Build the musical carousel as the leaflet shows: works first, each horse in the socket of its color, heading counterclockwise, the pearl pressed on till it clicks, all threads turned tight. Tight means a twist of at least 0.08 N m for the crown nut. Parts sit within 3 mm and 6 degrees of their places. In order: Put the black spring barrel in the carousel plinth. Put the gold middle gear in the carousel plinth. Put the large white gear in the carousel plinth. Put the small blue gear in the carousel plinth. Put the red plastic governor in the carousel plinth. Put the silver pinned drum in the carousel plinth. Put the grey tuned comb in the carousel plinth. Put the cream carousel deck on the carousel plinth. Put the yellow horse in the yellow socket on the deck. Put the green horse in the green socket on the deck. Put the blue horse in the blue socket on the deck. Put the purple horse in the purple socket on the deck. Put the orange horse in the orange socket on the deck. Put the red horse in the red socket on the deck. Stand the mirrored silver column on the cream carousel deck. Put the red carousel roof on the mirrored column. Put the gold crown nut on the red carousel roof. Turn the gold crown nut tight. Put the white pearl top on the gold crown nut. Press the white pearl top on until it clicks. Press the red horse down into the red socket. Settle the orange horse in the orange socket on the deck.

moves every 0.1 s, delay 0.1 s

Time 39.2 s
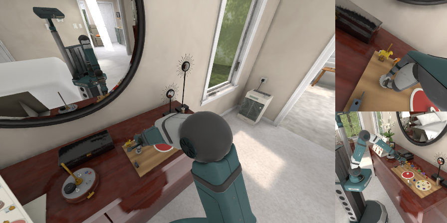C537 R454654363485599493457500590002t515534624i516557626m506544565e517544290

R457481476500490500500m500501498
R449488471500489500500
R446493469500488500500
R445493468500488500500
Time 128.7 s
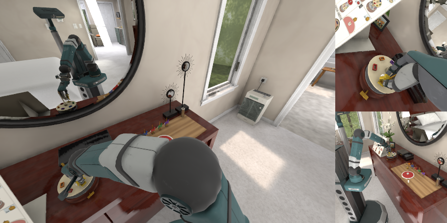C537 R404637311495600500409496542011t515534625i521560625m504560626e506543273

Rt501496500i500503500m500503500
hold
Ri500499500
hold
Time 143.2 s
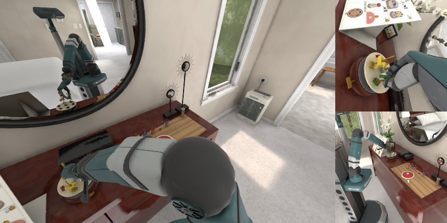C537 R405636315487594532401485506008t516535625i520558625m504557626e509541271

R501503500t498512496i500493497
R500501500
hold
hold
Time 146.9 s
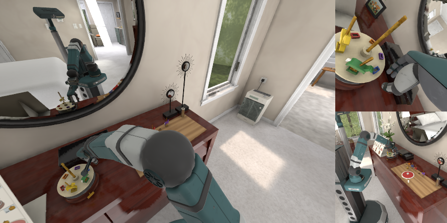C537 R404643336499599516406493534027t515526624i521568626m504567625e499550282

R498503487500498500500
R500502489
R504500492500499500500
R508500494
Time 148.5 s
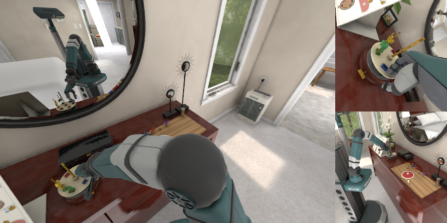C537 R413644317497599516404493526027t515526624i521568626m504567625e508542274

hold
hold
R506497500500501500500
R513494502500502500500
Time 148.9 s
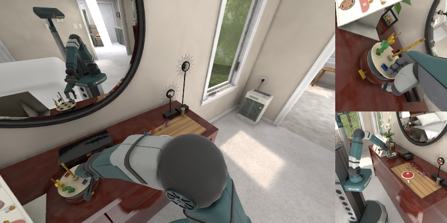C537 R413644317497599516404493526027t515526624i521568626m504567625e508542274

R518493510500504501500
R521494521500506501500
R524494536500509501500
R528494548501512502500
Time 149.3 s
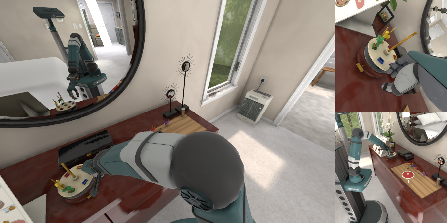C537 R420642321497599516406492532027t515526624i521568626m504567625e513540273

R531494554501513503500
R532494556501514502500
R532494557501514502500
R533494558501514502500
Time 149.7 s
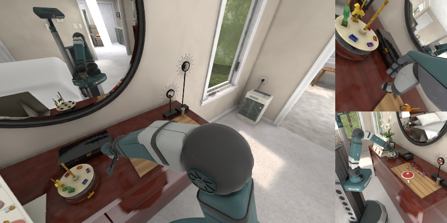C537 R432639343497598517414489549027t515526624i521568626m504567625e517540277

R533493558502513502500
R533493557502513502500
R533494557502512502500
R533495556502512502500
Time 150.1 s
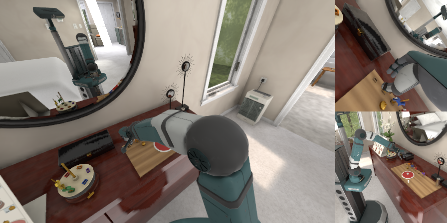C537 R445636367497598519426485565027t515526624i521568626m504567625e519541284

R531498553502511502500
R528501547502510502500
R520507533502506501500
R512511518501503500500
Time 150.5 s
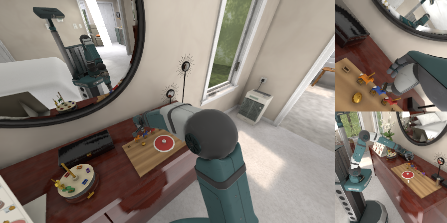C537 R458635389497598521438482577027t515526624i521568626m504567625e520544293

R506508508
hold
hold
hold
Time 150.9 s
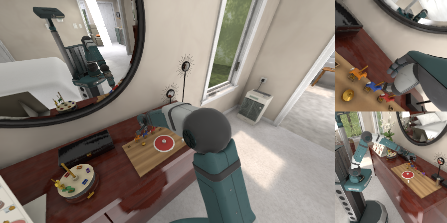C537 R461639393498598522440481578027t515526624i521568626m504567625e520546296

R500506500
R500513499
R500518499
R500519499
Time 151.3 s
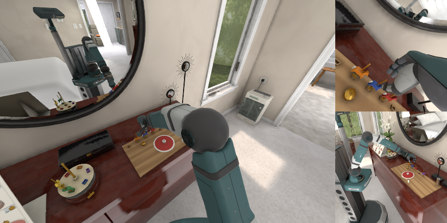C537 R461642393498597522440481578027t515526624i521568626m504567625e519547297

R501519499
R500518500
R500516500
R500513500
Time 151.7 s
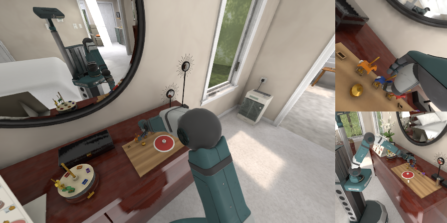C537 R461650393498597522440481578027t515526624i521568626m504567625e517550300

R500508500
hold
hold
hold
Rt500504500i500494499m500495500
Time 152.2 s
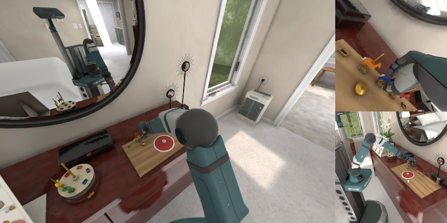C537 R461653393498597522440481578027t515526624i521568626m504567625e516551302

hold
Ri500494500
Rt500503500i500496500m500495500
Rt500503500i500496500m500495500
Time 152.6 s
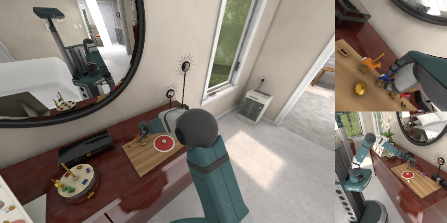C537 R461653393498597522440481578018t515530624i521562625m504563625e516551302

Rt500503500i500495500m500495500
Rt500503500m500495500
Rt500503500i500496500m500495500
Rt500499500i501500500m500497500
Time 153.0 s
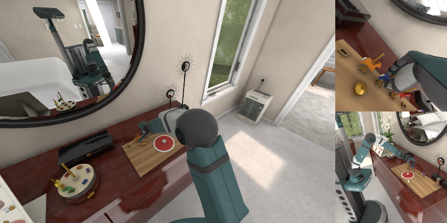C537 R461653393498597522440481578011t515532624i521558625m504558625e516551302

Rt500503499i500498499m501500499
Rt501508497i500496498m501499498
Rt501512497i499494498
Rt501510497m500497499
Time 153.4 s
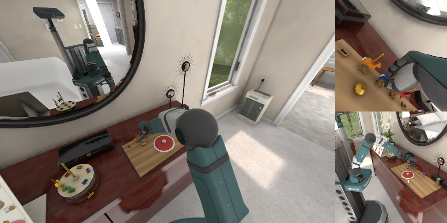C537 R461653393498597522440481578009t515533624i521556625m504557625e516551302

hold
Ri500493498
hold
hold
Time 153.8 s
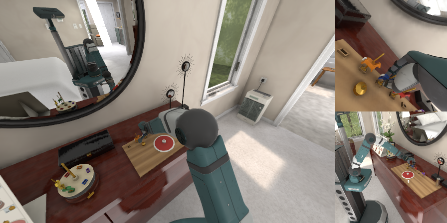C537 R461653393498597522440481578008t515534624i521557625m504557625e516551302

R500490500
R501478500
R501462499
R499451498
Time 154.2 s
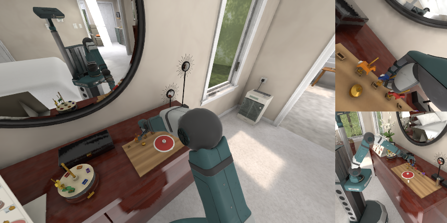C537 R461649393498597523440481578008t515533624i521556625m504557625e518549300

R491450488500497500500
R482458475500495500500
R472476461500492500500
R464493450500489500500
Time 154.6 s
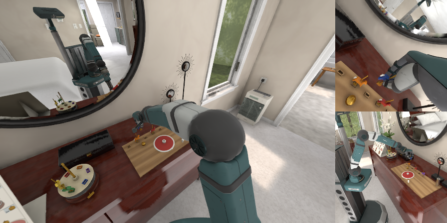C537 R455627386496597523436480574008t515533624i521556625m504556625e522543290

R461500445500488500500
R460501444500487500500
R459501443499487500500
R458502443499487500500
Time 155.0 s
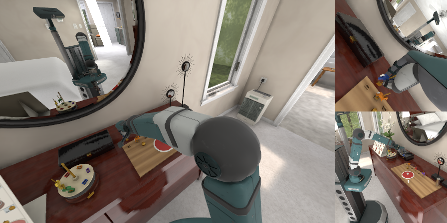C537 R439627362493597522423480561008t515533624i521556625m504556625e521539280

R458502443499487500500
R459502442499487500500
R459501442500486501500
R458501442500486501500
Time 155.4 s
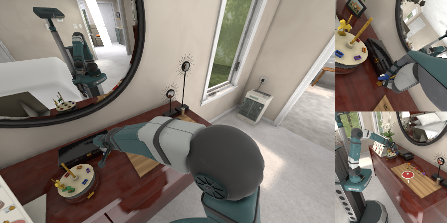C537 R422627339489597520413481545008t515533624i521556625m504556625e519539275

R460503444499487500500
R464506450499489500500
R476512465499493501500
R487515481500496501500
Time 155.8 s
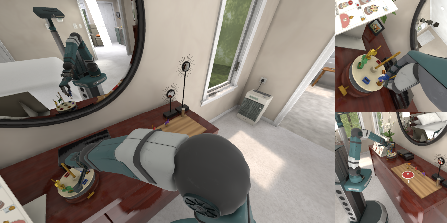C537 R406629318486597518406481529008t515533624i521556625m504556625e513540271

R495511491
hold
hold
hold
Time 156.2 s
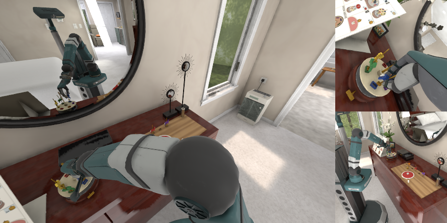C537 R404633314485597517406480527008t515533624i521556625m504556625e510541271

R499502498499500498500
R499504497498500497500
R499506498
R500508499499500499500
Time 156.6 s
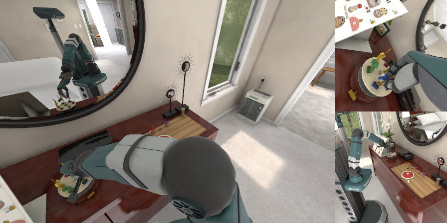C537 R404634313487598516405483527008t515533624i521556625m504556625e509541271

R500507500
R500506500
hold
R501501500
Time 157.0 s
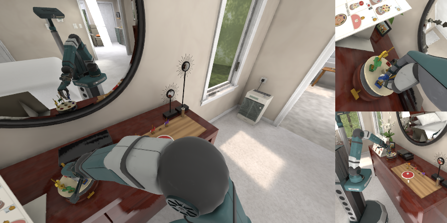C537 R404637313488598515405484527008t515533624i521556625m504556625e508542272

hold
hold
Rt500506499i500496499
Rt500502500i500499500m500499500
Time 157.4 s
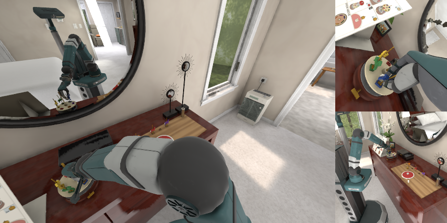C537 R404637313488598515405484527008t515533624i521556625m504556625e508542272

Rt500499500i500501500m500501500
Rt500497500i500503500m500504500
Rt500496500i500505500m500505500
Ri500504500
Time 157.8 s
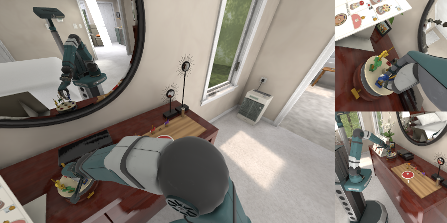C537 R404637313488598515405484527011t515531624i521557626m504558625e508542272

Rt500499500i500505500m500505500
Rt500501500i500504500
Rt500501500
hold
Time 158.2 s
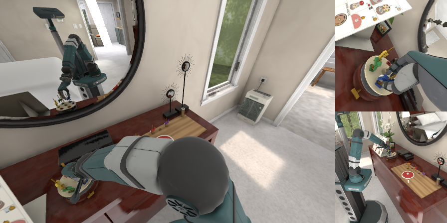C537 R404637313488598515405484527020t515529624i521564626m504564625e508542272

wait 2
R500492500
R500484500
R500479500
R500477500
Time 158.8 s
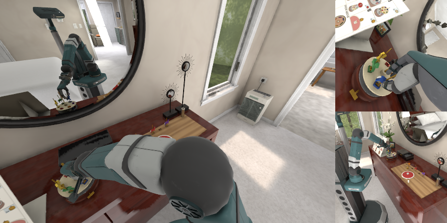C537 R404633313488598515405484527020t515530624i521564626m504565625e509541271

R500475501
R501475506500501499500
R502480523500503497500
R504490541501505495500
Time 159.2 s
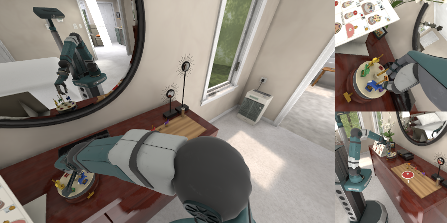C537 R404623314488598515405485528020t515530624i521564626m504565625e513540270

R505510547500505494500
R505528543500504495500
R503541528500503497500
R502545513
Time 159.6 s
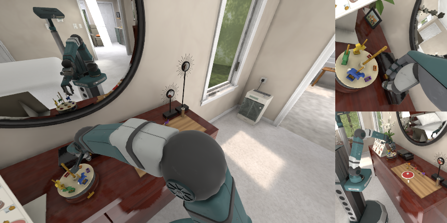C537 R406626332497599516406492534020t515530624i521564626m504565625e507543277

R502536505501500500500
R502523502
R501511500
hold
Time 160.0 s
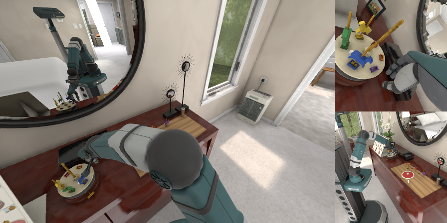C537 R407642335499599516407493535020t515530624i521564626m504565625e502548281

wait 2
Rt500497500i500503500m500503500
hold
Rt500497500
hold
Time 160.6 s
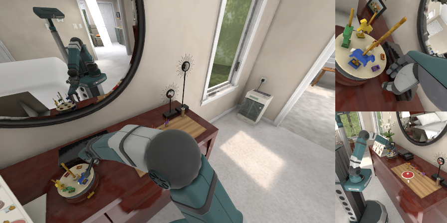C537 R407642335499599516407493535024t515528624i521566626m504567625e502548281

R500501498
R498502494500499500500
R496503490500498500500
R496503488500498500500
R499502489500498500500
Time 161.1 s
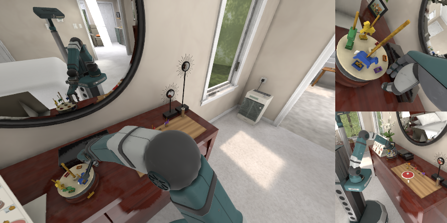C537 R406643333498599516406493534026t515526624i521567626m504568625e501548281

R503501491
R508500491
R511500489500499500500
R512500487
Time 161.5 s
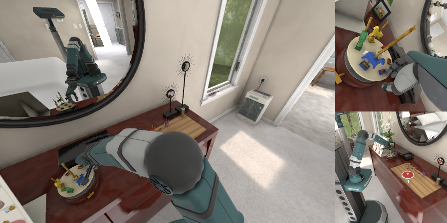C537 R407644329498599516405493532026t515526624i521567626m504568625e503547279

R512500485500499500500
R509500485500498499500
R505499488
R503500492500499500500
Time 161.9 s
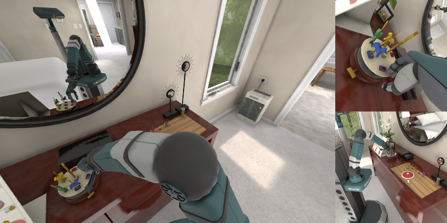C537 R411644324497599516405492530026t515526624i521568626m504568625e506544276

hold
hold
hold
R507497502500501500500
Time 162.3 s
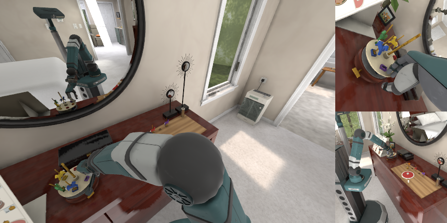C537 R413644321497599516404493529026t515526624i521568626m504568625e507543275

R515494505500502500500
R521493514500504500500
R526495526501506500500
R534496539503508501500
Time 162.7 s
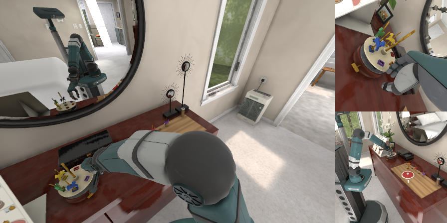C537 R417642323497599517405492531026t515526624i521568626m504568625e511541274

R540495549504510502500
R543495554504511501500
R543496555505511501500
R544496555505511500500
